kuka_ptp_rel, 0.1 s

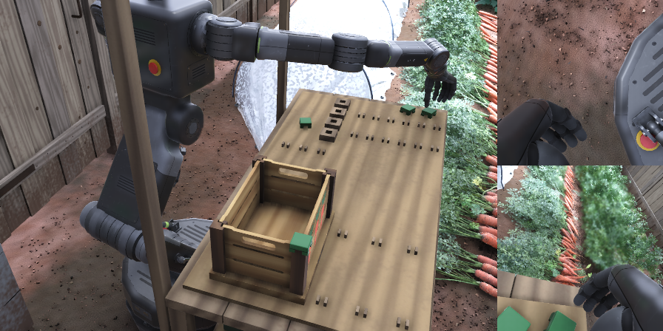R joints 82 64 -95 36 113 -45 -25, 534 -672 928, 0 0 -100, 98 -18 0, 44, tips 15 17 125, 21 76 126, 4 77 125, -12 77 121, -27 79 109. L joints 23 20 -98 34 66 -25 29, 171 250 411, -65 5 -76, -76 8 65, 42, tips 15 -18 125, 21 -75 125, 4 -75 125, -12 -76 122, -27 -78 109. Torso joints 325. Base. Camera -979 -1003 1672, 67 47 -57, 57 -82 -1

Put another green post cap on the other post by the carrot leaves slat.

R: PTP_REL {A1 -1.42, A2 -0.27, A3 0.55, A4 -0.35, A5 0.63, A6 0.82, A7 -0.56}
R: GRIP(44.1)
L: GRIP(41.5)
